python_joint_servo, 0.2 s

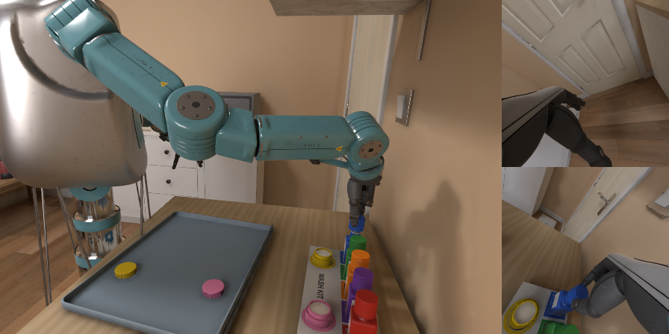R joints 45 45 -22 53 75 -64 -50, 560 -457 135, 0 0 -100, 85 52 0, 15, tips 16 25 124, 16 64 126, 7 45 62. L joints -25 52 -4 117 21 -44 35, 336 368 43, 0 0 -100, -100 0 0, 96, tips 15 12 123, 21 -106 124, 4 -106 125. Torso joints 381. Base. Camera 111 -915 419, 37 89 -28, 93 -38 2
right.servo_j([0.780, 0.782, -0.382, 0.929, 1.313, -1.117, -0.871])
right.gripper.move(0.015)
right.move_thumb(0.016, 0.025, 0.124)
right.move_index(0.016, 0.064, 0.126)
right.move_middle(0.007, 0.045, 0.062)
left.servo_j([-0.431, 0.902, -0.075, 2.048, 0.366, -0.776, 0.611])
left.gripper.move(0.096)
left.move_thumb(0.015, 0.012, 0.123)
left.move_index(0.021, -0.106, 0.124)
left.move_middle(0.004, -0.106, 0.125)
torso.move(0.381)
base.move(0.000, 0.000, 0.000)

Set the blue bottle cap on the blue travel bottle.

right.servo_j([0.779, 0.773, -0.382, 0.911, 1.313, -1.108, -0.887])
right.gripper.move(0.001)
right.move_thumb(0.019, 0.044, 0.119)
right.move_index(0.019, 0.045, 0.120)
